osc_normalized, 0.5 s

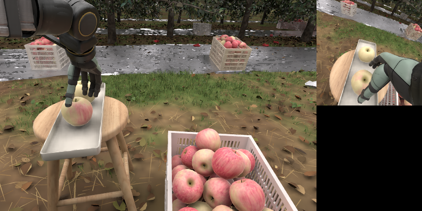R 489 -209 540, -10 27 -96, 94 -28 -18, 94, tips 15 -8 124, 21 101 125, 4 101 125, -13 102 122. Camera -25 -320 777, 86 -20 -48, -21 -98 3

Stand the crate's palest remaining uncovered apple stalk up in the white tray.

[0.026, -0.065, 0.458, 0.000, 0.000, 0.000, -0.96, 0.000, 0.000, 0.000, 0.000, 0.000, 0.000, 0.000, 0.000, 0.000, 0.000, 0.000, 0.000]
